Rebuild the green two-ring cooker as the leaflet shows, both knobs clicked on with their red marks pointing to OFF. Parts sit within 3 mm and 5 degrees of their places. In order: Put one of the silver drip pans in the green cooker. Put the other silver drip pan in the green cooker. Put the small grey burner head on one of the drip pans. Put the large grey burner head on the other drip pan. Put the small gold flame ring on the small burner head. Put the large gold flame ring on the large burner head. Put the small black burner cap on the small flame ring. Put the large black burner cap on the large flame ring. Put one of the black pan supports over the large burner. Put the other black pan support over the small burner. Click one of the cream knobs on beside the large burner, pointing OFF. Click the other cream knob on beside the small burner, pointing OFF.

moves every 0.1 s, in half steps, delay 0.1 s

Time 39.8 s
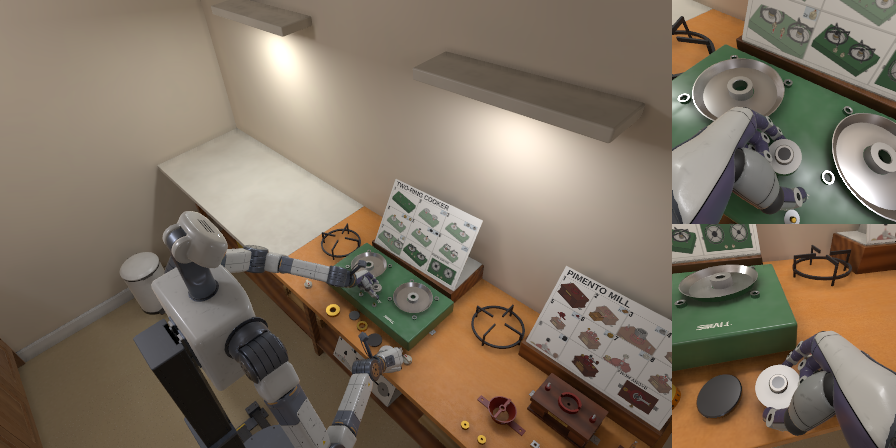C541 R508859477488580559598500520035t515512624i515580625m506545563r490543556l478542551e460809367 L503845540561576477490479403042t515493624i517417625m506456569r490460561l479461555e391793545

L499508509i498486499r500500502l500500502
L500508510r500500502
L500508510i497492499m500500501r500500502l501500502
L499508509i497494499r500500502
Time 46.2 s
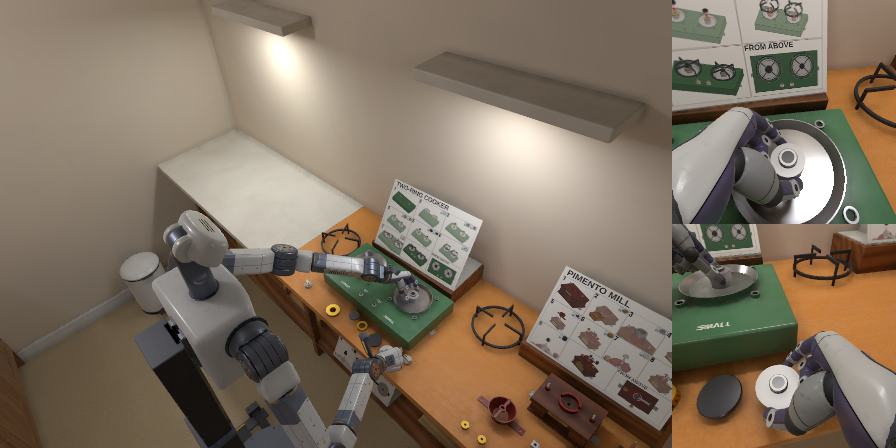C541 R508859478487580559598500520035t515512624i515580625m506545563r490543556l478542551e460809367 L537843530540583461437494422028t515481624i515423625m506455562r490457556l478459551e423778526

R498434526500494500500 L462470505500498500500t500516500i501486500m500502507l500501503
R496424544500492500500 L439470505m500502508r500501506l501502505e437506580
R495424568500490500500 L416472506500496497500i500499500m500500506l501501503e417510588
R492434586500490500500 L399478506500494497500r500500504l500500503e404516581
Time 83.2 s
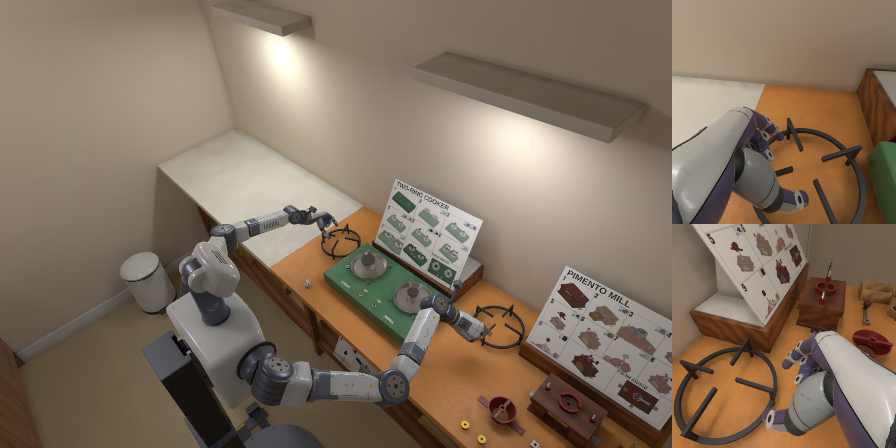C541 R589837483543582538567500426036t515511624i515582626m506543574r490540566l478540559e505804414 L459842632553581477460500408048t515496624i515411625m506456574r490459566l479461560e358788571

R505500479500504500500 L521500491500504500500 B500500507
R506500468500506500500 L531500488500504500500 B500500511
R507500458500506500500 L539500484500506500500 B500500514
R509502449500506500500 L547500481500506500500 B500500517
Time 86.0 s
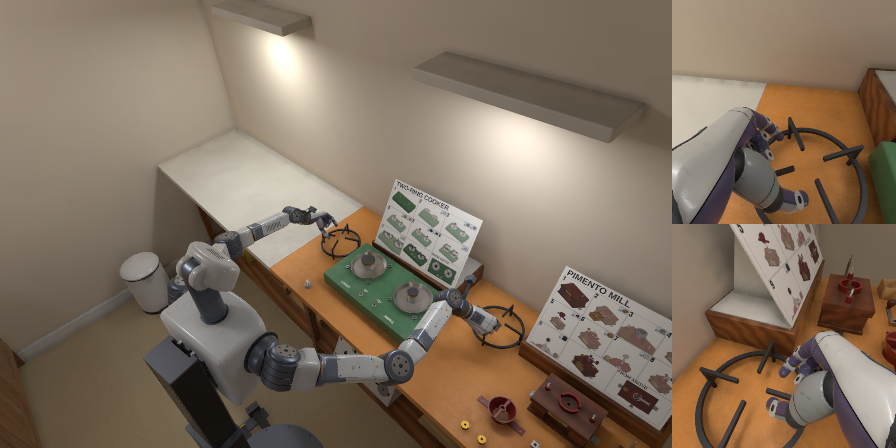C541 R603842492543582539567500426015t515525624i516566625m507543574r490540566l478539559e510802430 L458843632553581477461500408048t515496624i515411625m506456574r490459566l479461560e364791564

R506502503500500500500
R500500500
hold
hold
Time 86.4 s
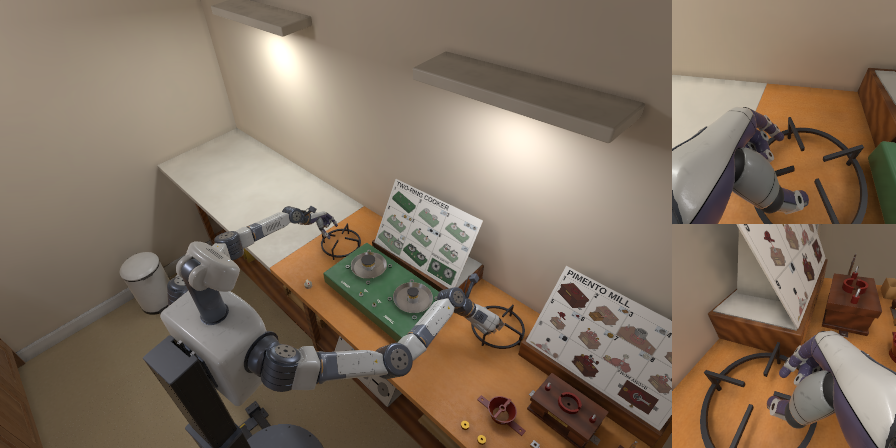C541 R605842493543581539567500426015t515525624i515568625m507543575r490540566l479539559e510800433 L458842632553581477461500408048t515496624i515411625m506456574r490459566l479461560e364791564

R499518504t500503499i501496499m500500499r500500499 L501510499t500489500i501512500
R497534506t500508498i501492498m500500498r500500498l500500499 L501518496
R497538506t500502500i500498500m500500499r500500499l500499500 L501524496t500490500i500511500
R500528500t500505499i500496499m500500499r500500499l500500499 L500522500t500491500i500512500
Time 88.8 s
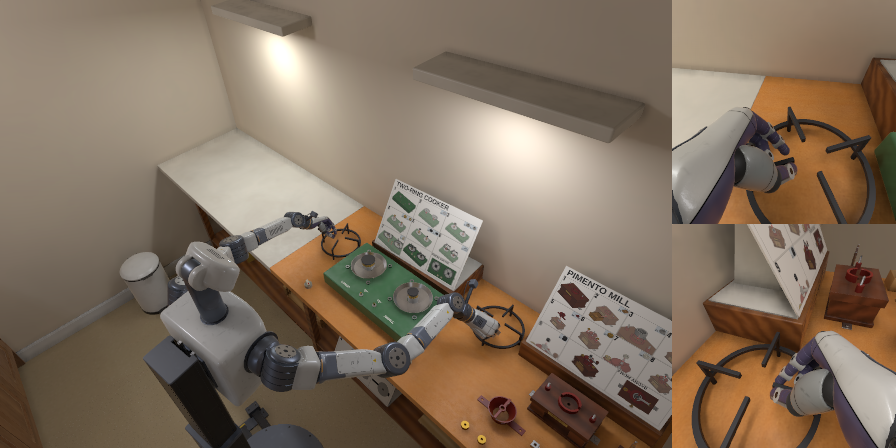C541 R606849493543581539567500426000t516537625i516554626m507543574r490540566l479539560e508802436 L459850632553581477461500408000t515460624i516438624m506457574r490460566l479461559e368795562

Rt504534482i506471483m500500497r500500497l501500497 Lt504474486i504524489m500500497r500500497
Rt504534482i506470482m500500497r500500497 Lm500500497r500500497l501499497
R501500499t504533483m500500497r500500497l501501498 Li500524488m500500497r500500497
Rm500500497r500500497l501500498 Lm500500497r500500497l500500498
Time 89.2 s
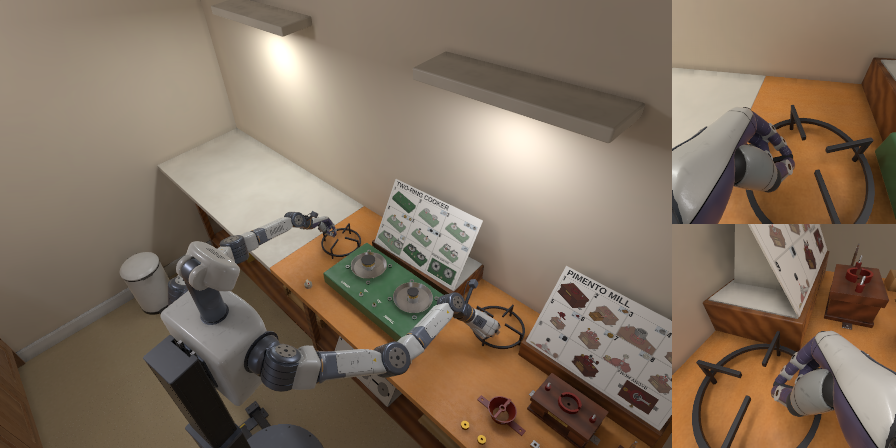C541 R606850493543581539567500425000t516540624i517554625m507543570r490540562l479539556e508802436 L459850632553581477461500408000t515456622i517441623m506457569r490460561l479460555e368795562

Rm500500497r500500497l500500498 L499498501m500500497r500500497l500500498
hold
Rm500500497r500501497l500500498 Lm500500497r500499498l500499498
hold
hold
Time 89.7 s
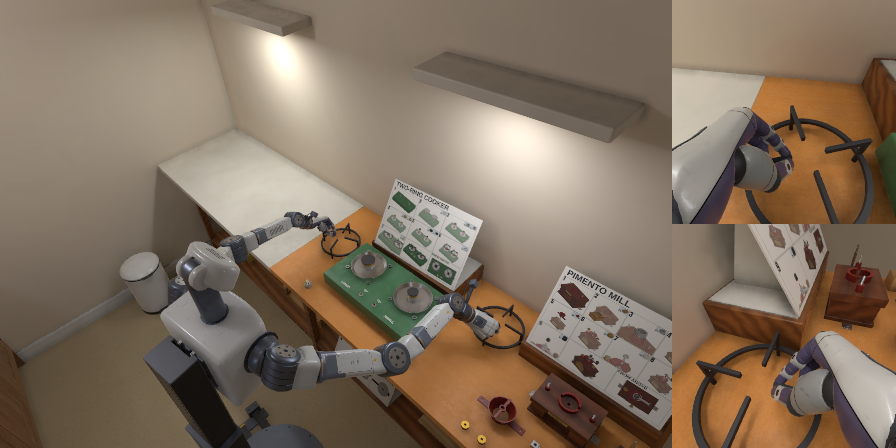C541 R606850493543581539567500425000t515539624i517554625m507543566r490540558l479540553e508802436 L459850633553581477461500408000t514456622i516441623m506456565r490460558l479460552e368795562

R499494499506500494500m500501498r499501499l500501499 L497492500497500491500m500499498r499499499l500499499
R499486499510500487500 L497484500493500484500
R499468499509498489500 L497474500
R496448499504494496500t505533483i506469483m500501499r500501499l500501499e512490466 L500464497497498494500t506476487r500499499
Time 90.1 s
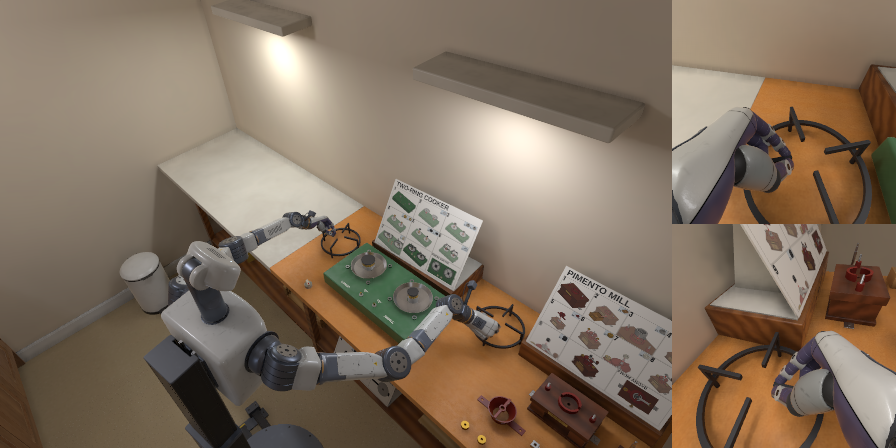C541 R606848493547578542567500426000t515539624i517554625m507544563r490541557l478541552e508804433 L459848633558577475461499408000t514456622i516441623m506455563r490459557l478459551e367796562

R494430500501490499500e516480462 L499456496500496497500
R492416500501488499500 L500452492500494497500
R482402504501484499500 L505446485500492497500
R474392508501482499500 L507442479499492499500
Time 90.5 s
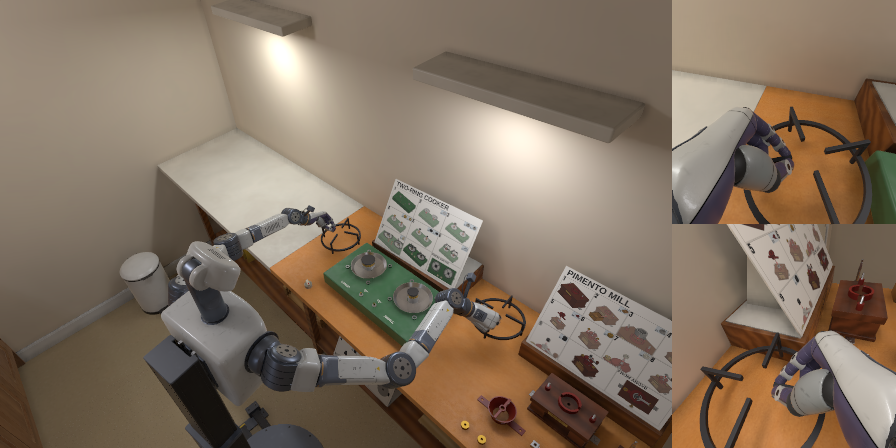C541 R605834494545577546572500430000t515540624i516554625m507545563r490542556l478541551e511801426 L459840632560577477464500407000t514456622i516441623m506455563r490458556l478459551e362793564

R464390512501480499500 L512440466500490500500e469458516
R456394515500480500500 L516442456500490500500
R444400520500480500500 L524446447499490499500
R434408524501480499500e510478479 L527454441499488499500
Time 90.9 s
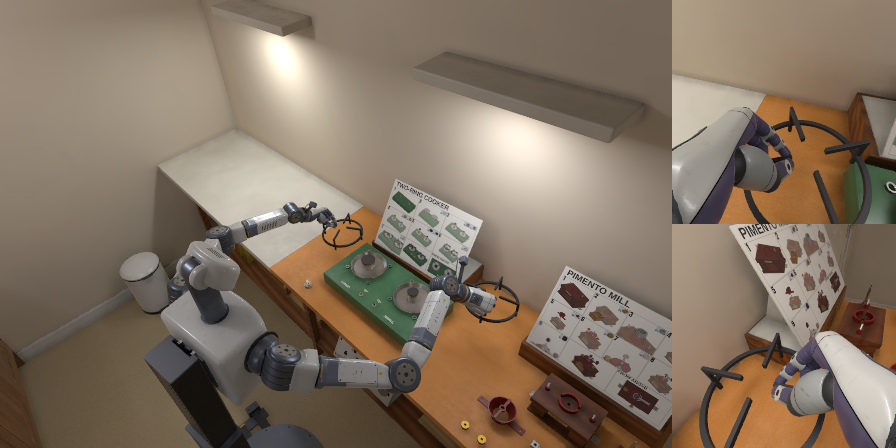C541 R597813497538577551580499441000t515540624i516554625m507545563r490542556l478542551e514796419 L463829625561577481470500404000t514456622i516441623m506455563r490458556l478459551e356786567

R424420531503480500500e509480483 L529462438500488497500
R416428534501480501500e506484492 L531472434499488499500
R409444538500480500500e501494499 L532476430499488499500
R403458541501480499500e500498503 L534484429499488499500
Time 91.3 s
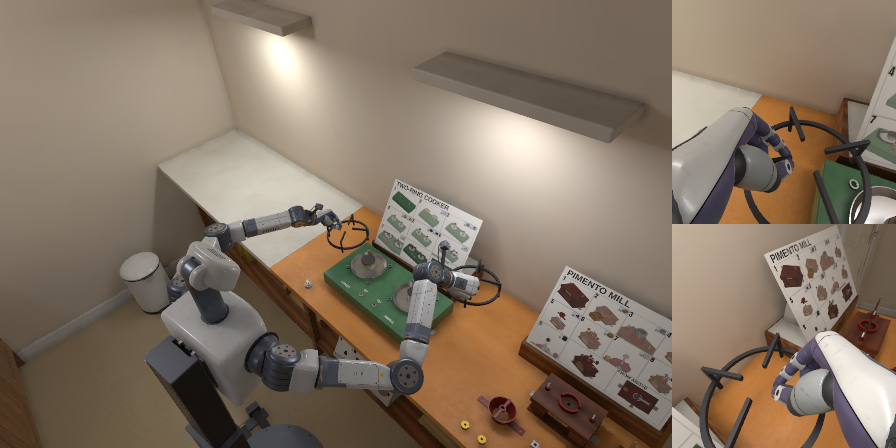C541 R581798503531577556588500452000t515540624i516554625m507545563r490542556l478542551e515792416 L469823612563577486479500402000t514456622i516441623m506455563r490458556l478459551e354783568

R399478542501480501500e499506504 L532490430499488499500
R396494542501480501500e496512507 L534494429499488499500
R399518542500480500500e493522507 L534498429500488497500
R403536541501480499500e490528504 L534502429501490499500
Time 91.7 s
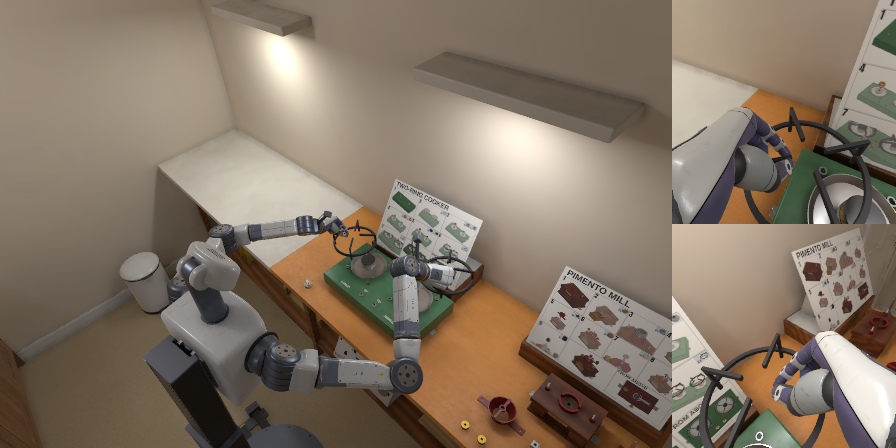C541 R560794511523577560594499465000t515540624i516554625m507545563r490542556l478542551e515793416 L477821598564577492488500401000t514456622i516441623m506455563r490458556l478459551e359784567

R413558537501480501500e487536498 L532508433500490500500
R424572531501480501500e485538490 L531510437500490500500
R443584522501480501500e482540481 L527512444499490499500
R457588516503482500500e482536476 L524512450499492499500
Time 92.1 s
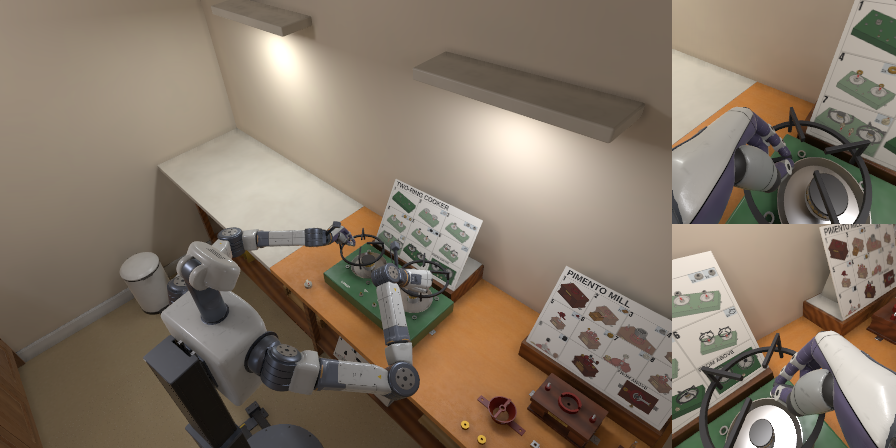C541 R543807519514577562598500478000t515540624i516554625m507545563r490542556l478542551e513800416 L484823585564577497495500400000t514456622i516441623m506455563r490458556l478459551e367787565

R473582509501484499500e486530474 L518512458500494500500
R484570504501488499500e488524476 L513512465501494499500
R493556498500492500500e490518481 L509514475
R496540499501494501500e492512486 L506514483
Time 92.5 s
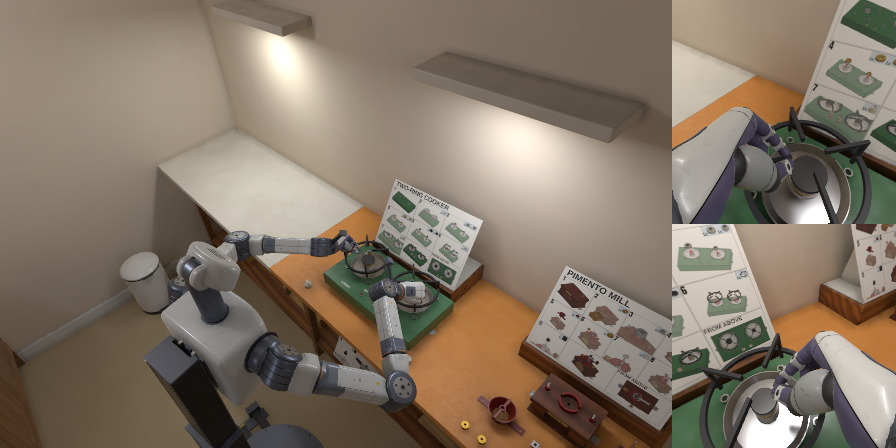C541 R538824521508577564599499488000t515540624i516554625m507545563r490542556l478542551e510806412 L488826578565576500500500400000t514456622i516441623m506455563r490458556l478459551e373790562

R497520497e496506490 L502508493500498500500t507476488r500499500
hold
R499496499501500499500t507533483r500501500
Lt506475487i505526487
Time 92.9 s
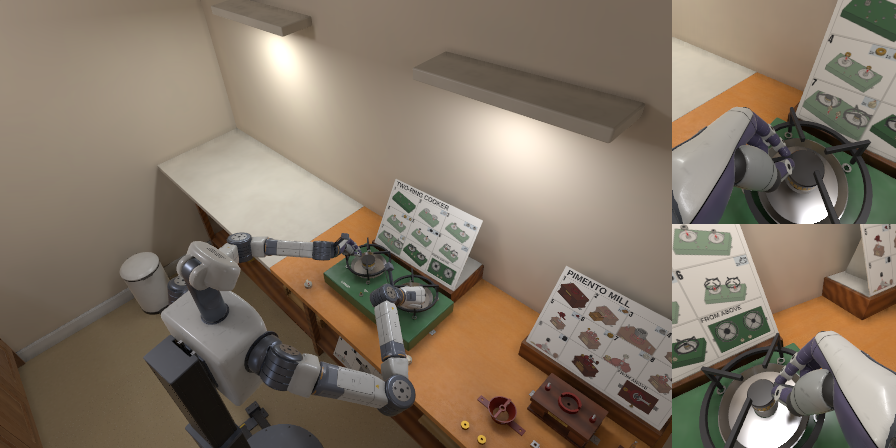C541 R537828520506577564600500490000t515540624i516554625m507545563r490542556l478542551e509808410 L489828576564577500501500400000t515456622i516441623m506455563r490457556l478459551e375791561

hold
R499498499503500500500 L499498499
R499504496506500500500 L499502499501500501500
R499508496507500502500 L500508497503502503500
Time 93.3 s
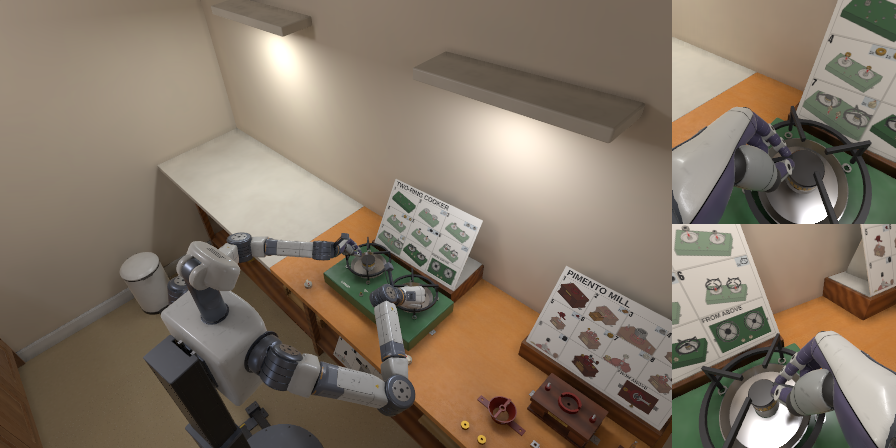C541 R537829521506576564600500490000t516539624i516554625m507545563r490543556l478542551e508808410 L489829576564577500501500400000t515456622i517442623m506455563r490457556l478459551e375791561

R499508496507500502500 L500508497504502504500
R499508499506500500500 L500508497503500503500
R499508499 L499508499
R499510499503500500500 L497510500
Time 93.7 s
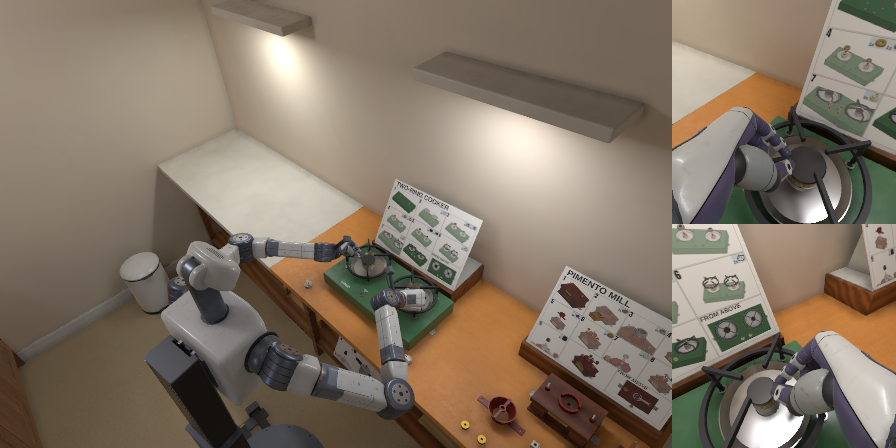C541 R537831521506574567600501490000t516539624i516554625m507545563r490543556l478542551e508809408 L489831576562579502500502400000t515456622i517442623m506455563r490457556l478459551e376792560

R499508499 L497508500
R499508499 L496508499
L499504499
hold
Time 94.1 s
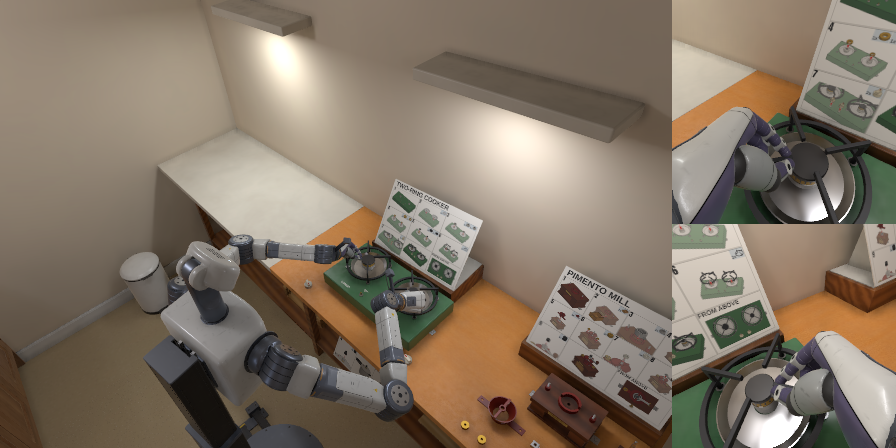C541 R537833520505574568600501491000t516539624i516554625m507545563r490543556l478542551e507810408 L489833576562579502500502400000t515456622i517442623m506455563r490457556l478459551e376793560

R499498499
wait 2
R497502500500500500500t503518493i503484493 L500500500500500500500t504487495i502514495
Rt499500500i500499500 Lt500499500i500501500
Rt500498500i499502500 Lt500502500i500498500
R500500500t500496500i499503500 Lt500504500i500496500
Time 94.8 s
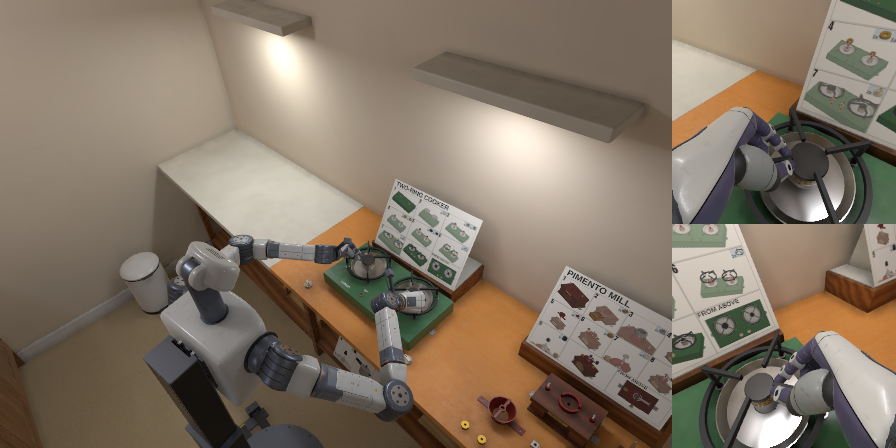C541 R537833520505574567600501491000t516538625i517556626m507545563r490543556l478542551e507811408 L489833576561579502500502400000t514458623i516440624m506455563r490457556l478459551e377793560

R500498500t500490500i499509499m500500502r500499502l500499501 L499498499t501517500i500489500m500500502r500501502l500501502
R500496500t500479499i499524498m500498506r500499504l501497503 L497496500t500528501i499476501m500501506r500502504l500502504
R499492496t499478500i499523500m500499504l501498505 L496484501i499482501r500501503l500501503
R497490489t499485500m499499507r500499506l500499503 L492472500500504500500i499493501m500500506r500501506l501501505e488480511
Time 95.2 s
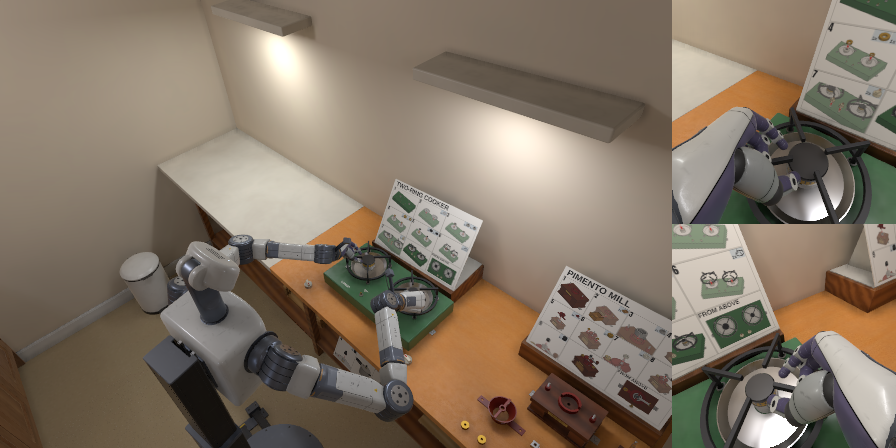C541 R537833520505574568600501491021t516523624i515572625m507544567r490542559l479539553e507811408 L488833576561579502500502400025t515479624i516422625m506456567r490459559l478460554e376793560

R495490477500496500500i500504500m499500506l500500502 L480466500500516500500m500500506
R494492470499490499500m500500505r500499505l500500502 L467470501500530500500i500501500r500501505l501500504
R491494462499484499500r500500502 L458478502500538500500r500500502l500500502
R489496457499478499500m500500501r500500502l501500502 L452486502499540501500m500500501r500500501
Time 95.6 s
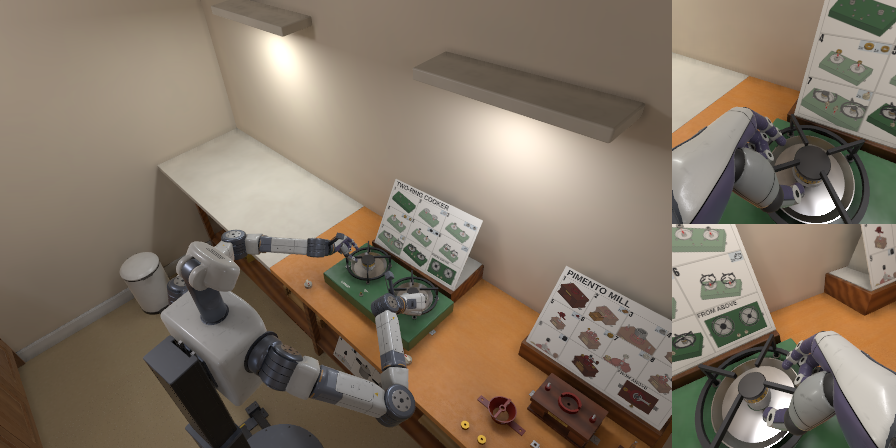C541 R536831516503574567600501495035t515512625i515581625m506544573r490540565l478539557e508809403 L484826576561579493486502401034t514487624i515420625m506457573r490460565l479461559e370789563

R490500455497476500500m500500501 L450494500500540503500
R492500455496474499500l500500502e506452434 L452498499501540501500e429476516
R491502453496474499500 L450504500500540500500e432474513
R491502453499474499500l500500501 L450508500500540500500e439476509
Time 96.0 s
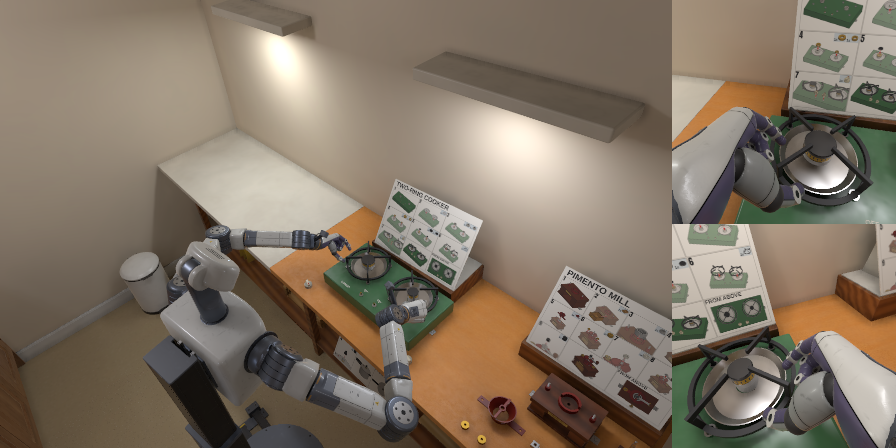C541 R534831506492575565599499512035t515512625i515581625m506544574r490541566l479539559e509801390 L474825575556580477459502409035t514487624i515419625m506457574r490460566l479461559e355785567

R490506455499474499500 L450512500499538501500e448474506
R491508456497474500500 L452512499499538501500
R491508456496474499500 L453514501500540500500
R491508456496474499500 L455516502500540500500
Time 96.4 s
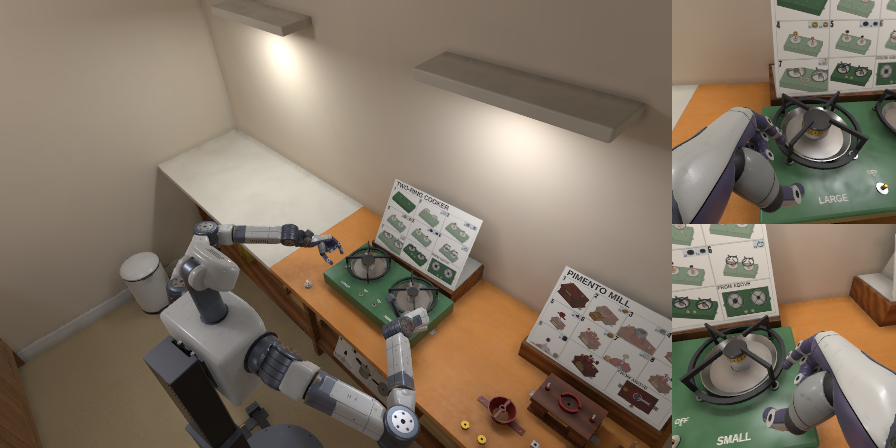C541 R531832497481577562595499530035t515512625i515581625m506544574r490541566l479539559e508791378 L463828574547580462436501423035t514487624i515419625m506457574r490460566l479461559e344780568

R491508456497474500500 L455518502500538500500
R491510456499474499500 L455520499501538501500
R491510456499476499500 L456522498501540501500
R491512456497476500500 L458522499499540501500
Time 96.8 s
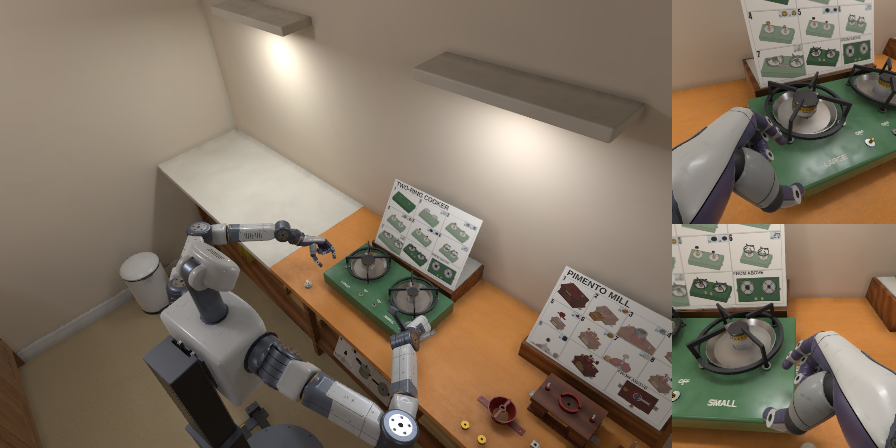C541 R529834488472578556588498547035t515512625i515581625m506544574r490541566l479539559e507781370 L454832574535580452418502443035t514487624i515419625m506457574r490460566l479461559e337780568

R492514457497474500500 L459524498499540501500
R491518459497474497500 L459524498500540500500
R492522460497474497500 L462526498500540500500
R491526464496474499500 L462528498500540500500e514516497
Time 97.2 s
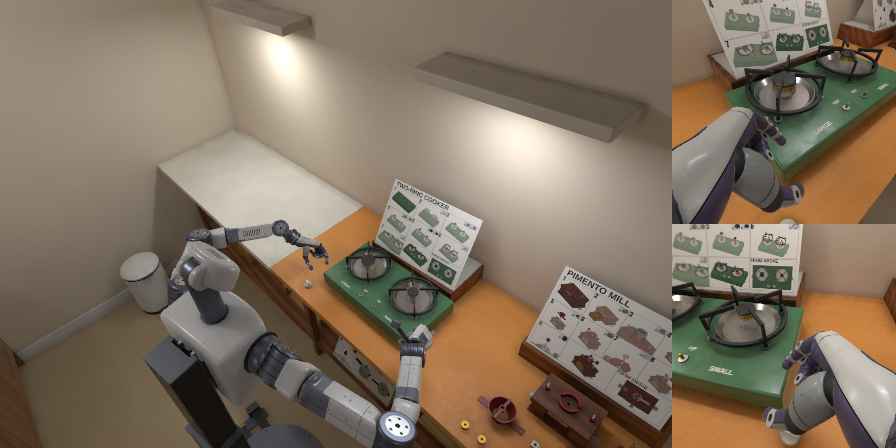C541 R527837478464579549579498562035t515512625i515581625m506544574r490541566l479539559e505773365 L444836573520580444405501468035t514487624i515419625m506457574r490460566l479461559e335787566

R494532470497474500500 L465532498501540501500
R495538477499474499500 L465534498501540501500
R497542486499474499500 L468536498500540500500
R497544491497474497500 L470536498500540500500
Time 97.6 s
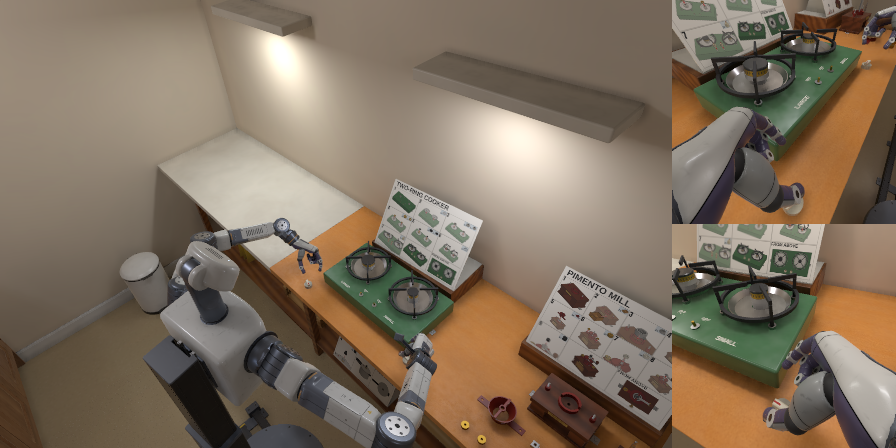C541 R526844472456581540566499575035t515512625i515581625m506544574r490541566l479539559e504773364 L436843572503581441400501495035t514487624i515419625m506457574r490460566l479461559e339790565

R499542496497476497500 L475540500501538501500
R499540499499478499500 L479544498501538501500
R501532501499482499500 L486542497501534501500
R501524501499486499500 L493538498500530503500
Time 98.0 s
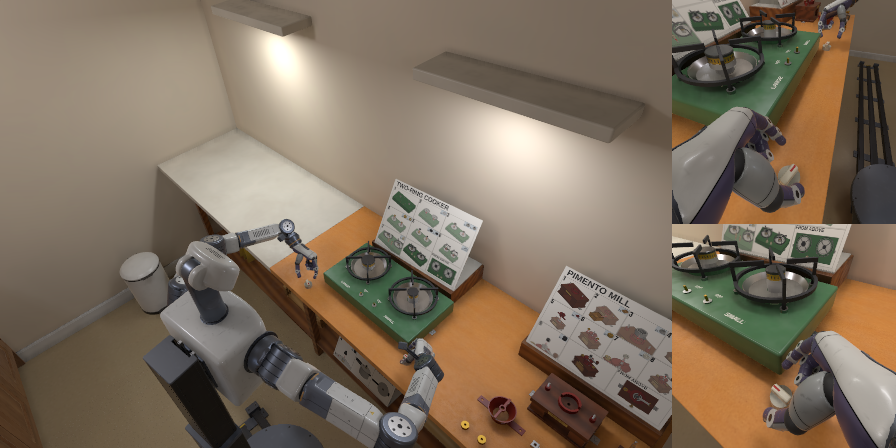C541 R525853471451582531553499585035t515512625i515581625m506544574r490541566l479539559e505780367 L431851572488581442403501522035t514487624i515419625m506457574r490460566l479461559e347794565

R500514500 L497522500499518501500
L500508500500508500500
hold
hold
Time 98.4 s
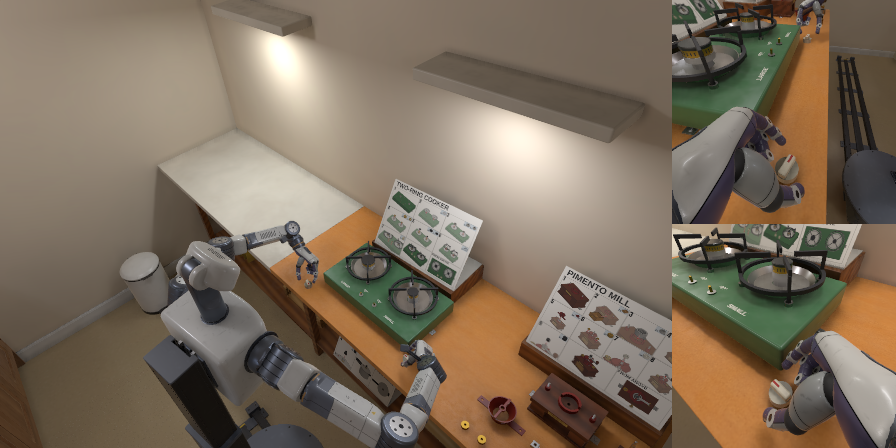C541 R526855471450582529549500587035t515512625i515581625m506544574r490541566l479539559e506783369 L430855572481581444406500533035t514487624i515419625m506457574r490460566l479461559e354797564

hold
hold
hold
L501502501
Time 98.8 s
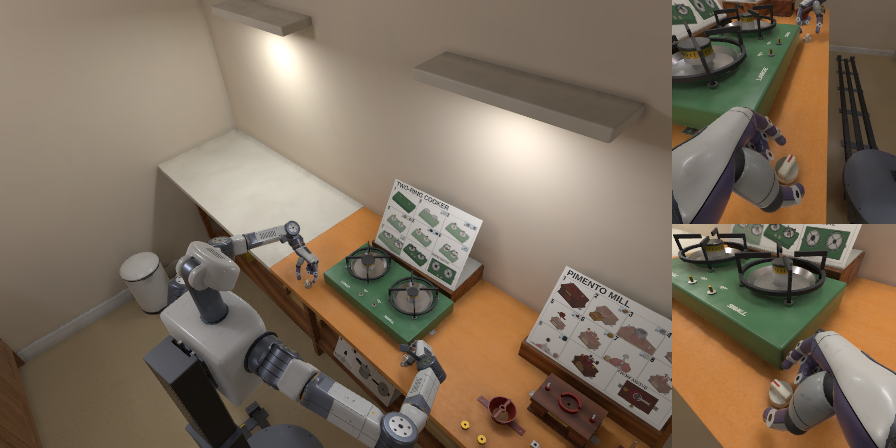C541 R525855471450582529549500587035t515512625i515581625m506544574r490541566l479539559e506783369 L430855572481581444406500533035t514487624i515419625m506457574r490460566l479461559e354796564

hold
hold
hold
R501518501500498500500 L501518499
R503534503 L501534499
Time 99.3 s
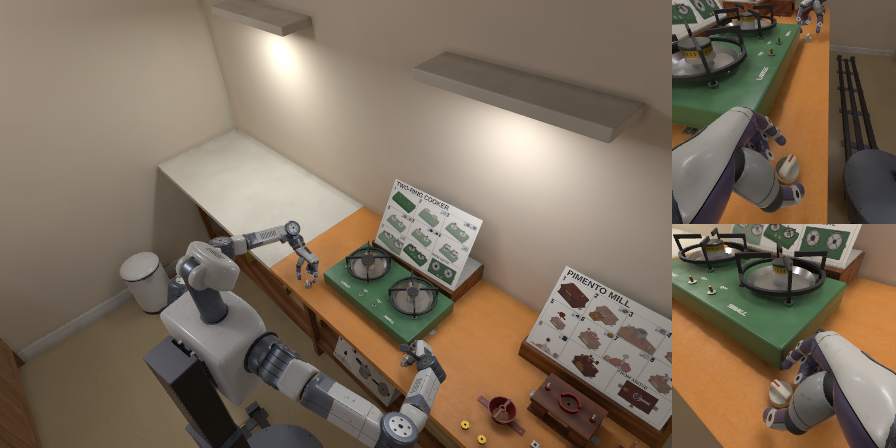C541 R525855471451582529549499587035t515512625i515581625m506544574r490541566l479539559e506783369 L430856572481581444406500533035t514487624i515419625m506457574r490460566l479461559e355797563

R503538503 L501538499
R501530501 L503530500
L500516500
R500504500
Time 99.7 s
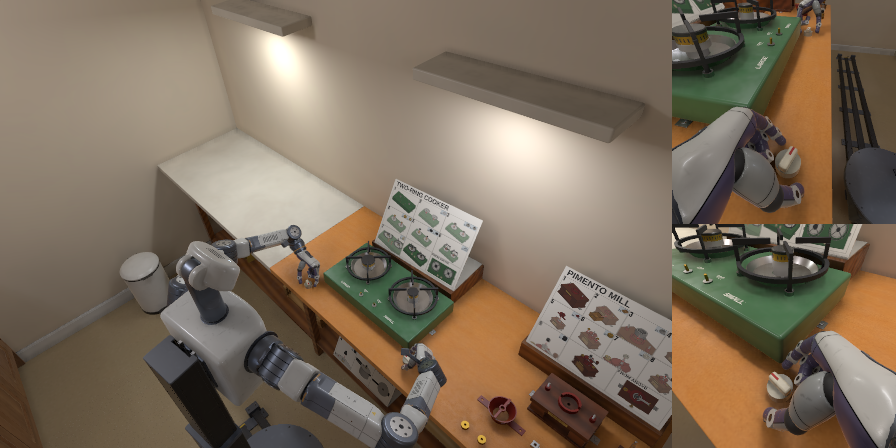C541 R526862472450582528549500587035t515512625i515581625m506544574r490541566l479539559e505788371 L430862572481581444406500533035t514487624i515419625m506457574r490460566l479461559e358800562

Rt500501500
Lt500500501
Lt500501501
Rt500512500i500488501 L501502499t500488500i500512500
L501502499
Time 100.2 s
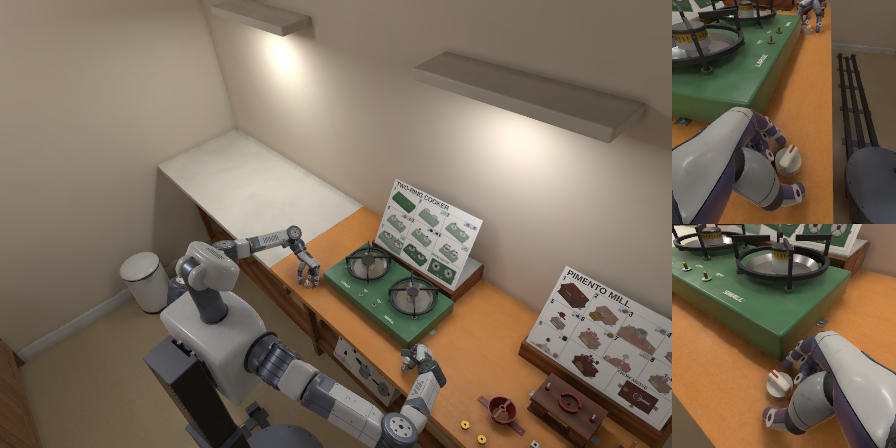C541 R526862472450582528549500587035t515512625i515581625m506544574r490541566l479539559e505788371 L430862572481581444406500533034t516487625i515419625m506457574r490460566l479461559e358800562

R500500503t499511500i500488500 L504500499t499488500i500512500
R501500504t499511499i500493499 L504500499t499490500i500507500
Rt500500499i500497499 L504500499t499495500
R503502503t500505498i501492498m500500499r500500499l500500499 Lt499498499i500503499
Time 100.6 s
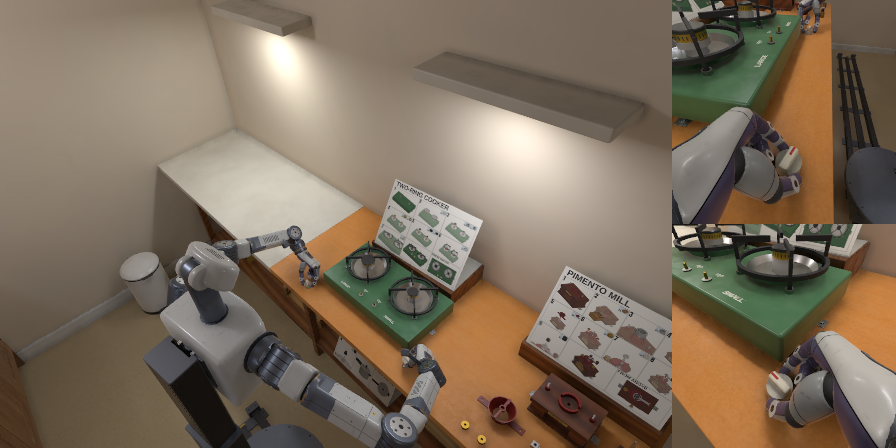C541 R526862472450582528549500587018t515524625i515569626m506544574r490541566l479539559e506788371 L431862572481581444406500533017t516476625i515432626m506457574r490460566l479461559e358800562

Rt501510497i502486496m500500497r500500497l501500497 Lt499492497i501509497m500500498r500500498l500500498
Rt500508498i501491498 Lt500488496i502513496m500500497r500500497l501500497
Rt500507499i501494499m500500497r500500497l501501497 Lt500492498i501507498m500500497r500500497
Rm500500497r500500497 Lt500494499i501504499m500500497r500500497l501499497
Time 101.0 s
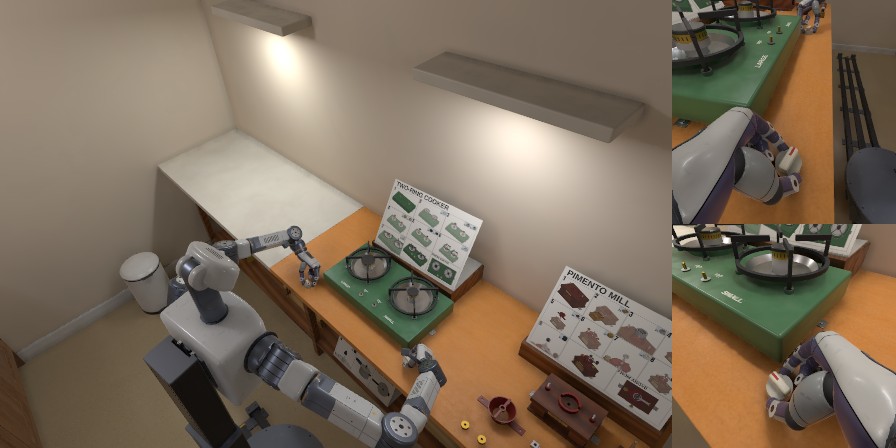C541 R526862472450582528549500587017t516523624i516566625m506544572r490540564l479539557e506789372 L431862572481581444406500533016t516475624i515434625m507456572r490460564l479461557e358800562

Ri500494499m500500497r500500497l500500498 Lm500500497r500500497
R500496500m500500497r500500497l500500498 Lm500500497r500500497l500500498
R500478500500504500500 Lt500495499i500506499m500500497r500499497l500500498
R500456500500510500500m500500497r500501498l500501499
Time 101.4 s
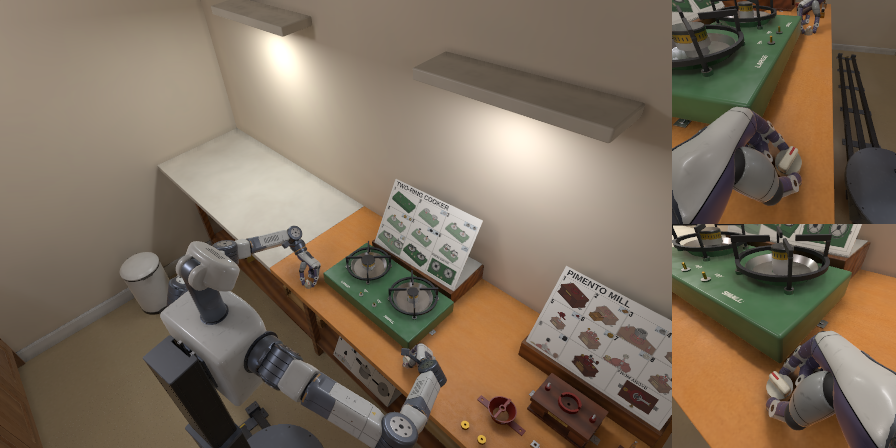C541 R526862472450582528549500587017t516524624i515567625m507544568r490540560l479540554e506789372 L431862572481581444406500533016t516475624i516433625m507456568r490460560l479460554e358800562

R499436499500522500500 L500500500t500494499m500500497l500499499
R497428497499532501500
R496428501500536500500t499506499m500501499r499501499l500501499 Lm500499499r499499499l500499499
R494434506500534500500t500508498i502491498m500501499r499501498
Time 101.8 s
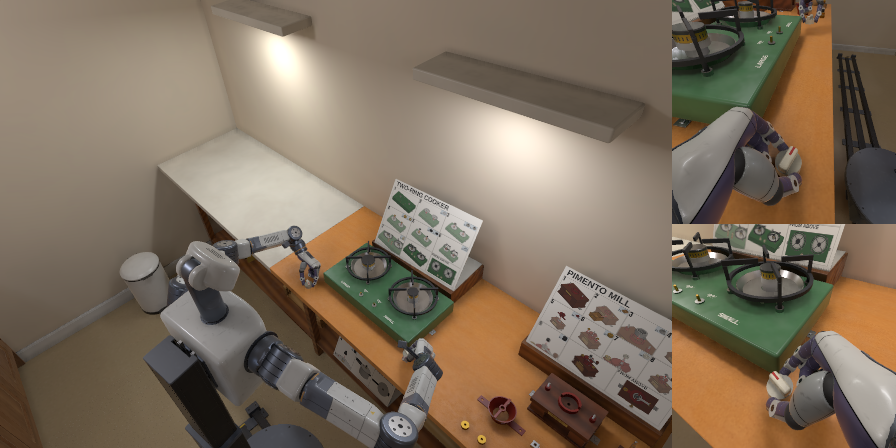C541 R526851472455582534561500580017t516524624i515567625m507544565r491541559l479540553e505778367 L431862572481581444406500533016t516475624i515433625m507456565r490459558l479459553e358800562

R490444513501530501500t500507498i502492498
R485458522500526503500r500501499
R482468531501526501500t500506499i501494499
R479474539500528500500t500507499i500494499
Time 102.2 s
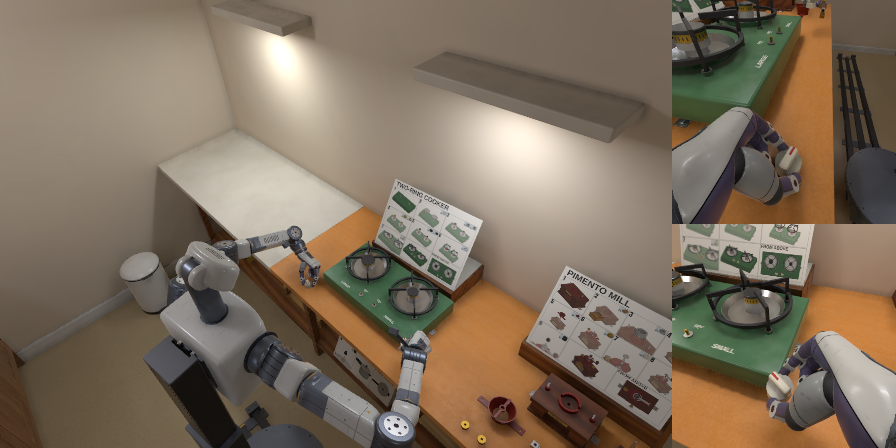C541 R524839475463582543576500565018t515523624i516566625m507545564r490542557l478541552e504771363 L431862572481581444406500533017t516475624i515433625m507455565r490458557l478459552e358800562

R474482553500532500500
R469486566500538500500
R465492573500542500500i501493498e524578560
R465494573501542499500t500508499i501491498 Le501494504
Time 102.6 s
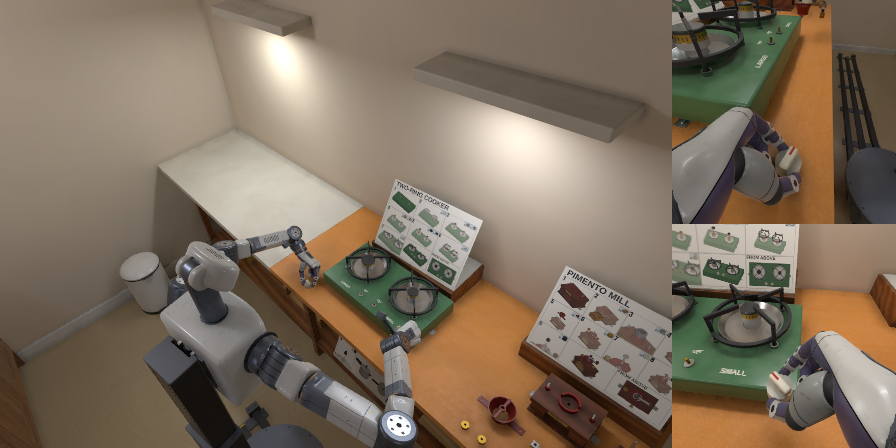C541 R519835485473582550588500547018t515524624i515567626m507545564r490543557l478541552e506778368 L431862571481581444406500533017t516475624i515433625m507455565r490458557l478459552e358800562

R463498574501540499500t501510498i502490497m500500499r500500499l500500499
R463502574500540500500t501512497i502489497
R463504574500540500500t501514497i502487497
R460504574500542500500t501515496i502486496m500500499
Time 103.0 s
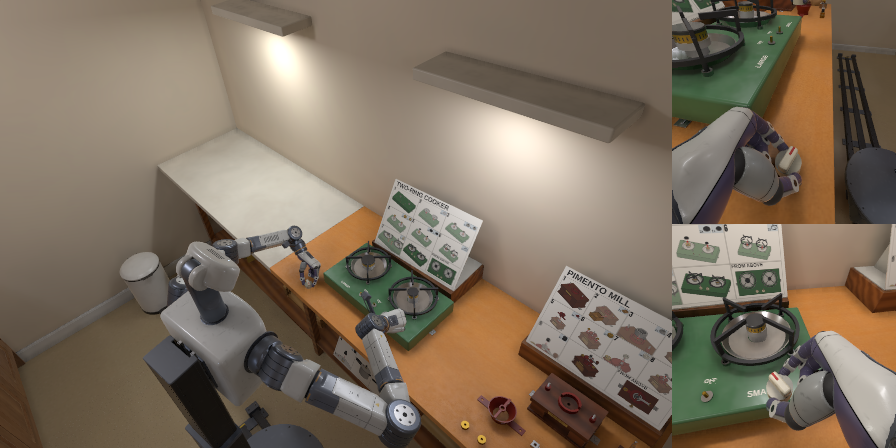C541 R512834500489582556598500520017t515524624i516566625m507545564r490543557l478541551e509797386 L431862572481581444406500533017t516475624i515433625m507455565r490458557l478459552e358799562

R460506574499542499500e483574641
R462508573497540500500e475558641 L500500500
R462514573497538500500e465550637
R465520564500536500500t500513497i501487496r500501499e460542619
